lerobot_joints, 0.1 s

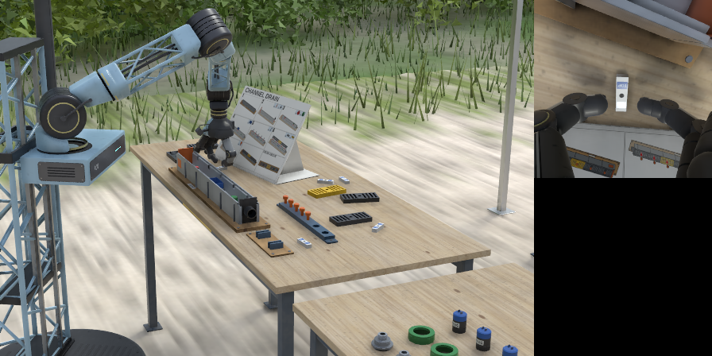R joints -24 62 54 98 -61 53 -34, 404 608 25, -1 2 -100, -73 68 2, 36, tips 0 -31 158, 30 125 157, 0 28 160, -30 124 157. Torso joints 503. Base. Camera 1033 -2410 925, -14 94 -30, 99 15 0
{"j1.pos": -24.3, "j2.pos": 62.0, "j3.pos": 53.6, "j4.pos": 98.0, "j5.pos": -61.0, "j6.pos": 53.1, "j7.pos": -33.6, "grip.pos": 24, "thumb_x.pos": 0.0, "thumb_y.pos": -31.1, "thumb_z.pos": 157.7, "index_x.pos": 30.3, "index_y.pos": 124.7, "index_z.pos": 157.1, "middle_x.pos": 0.0, "middle_y.pos": 28.1, "middle_z.pos": 159.9, "ring_x.pos": -30.3, "ring_y.pos": 124.3, "ring_z.pos": 156.9, "t1.pos": 503.0, "forward.pos": 0.0, "left.pos": 0.0, "turn_left.pos": 0.0}

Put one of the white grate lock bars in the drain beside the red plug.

{"j1.pos": -24.9, "j2.pos": 62.7, "j3.pos": 52.7, "j4.pos": 97.8, "j5.pos": -61.5, "j6.pos": 52.8, "j7.pos": -33.5, "grip.pos": 17, "thumb_x.pos": 0.0, "thumb_y.pos": -26.2, "thumb_z.pos": 157.6, "index_x.pos": 30.3, "index_y.pos": 124.6, "index_z.pos": 157.3, "middle_x.pos": 0.0, "middle_y.pos": 23.1, "middle_z.pos": 159.9, "ring_x.pos": -30.3, "ring_y.pos": 124.0, "ring_z.pos": 157.4, "t1.pos": 503.0, "forward.pos": 0.1, "left.pos": 0.0, "turn_left.pos": 0.0}
